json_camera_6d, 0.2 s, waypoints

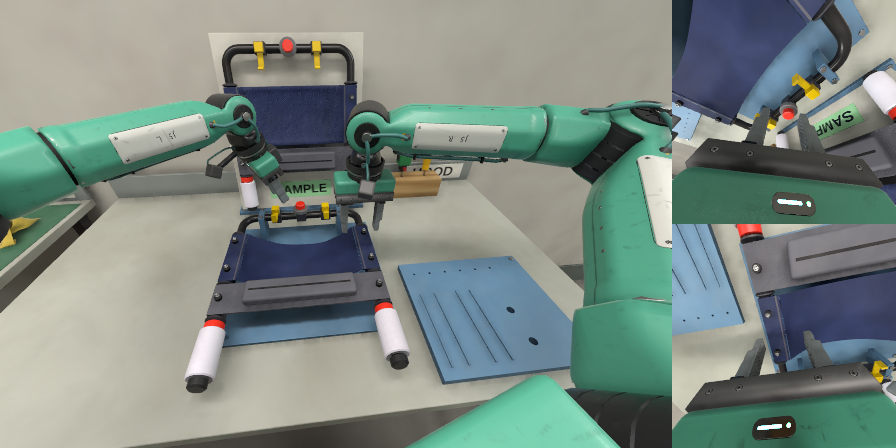R 53 2 552, 0 78 63, -99 7 -9, 58. L -142 -77 632, 27 61 75, -59 -51 63, 42. Base. Head -22 38. Camera 1309, 0 -78 -62
{"right": {"position": [0.053, 0.002, 0.552], "rotation": [0.115, 0.624, -0.772, -0.993, 0.070, -0.092], "gripper": 0.058}, "left": {"position": [-0.142, -0.077, 0.632], "rotation": [-0.763, 0.607, -0.222, -0.589, -0.512, 0.626], "gripper": 0.042}, "base": [0.000, 0.000, 0.000], "head": [-0.377, 0.665]}

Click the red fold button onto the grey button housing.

{"right": {"position": [0.053, 0.002, 0.552], "rotation": [0.115, 0.624, -0.773, -0.993, 0.070, -0.091], "gripper": 0.058}, "left": {"position": [-0.169, -0.074, 0.592], "rotation": [-0.763, 0.606, -0.225, -0.589, -0.507, 0.630], "gripper": 0.042}, "base": [0.000, 0.000, 0.000], "head": [-0.376, 0.665]}
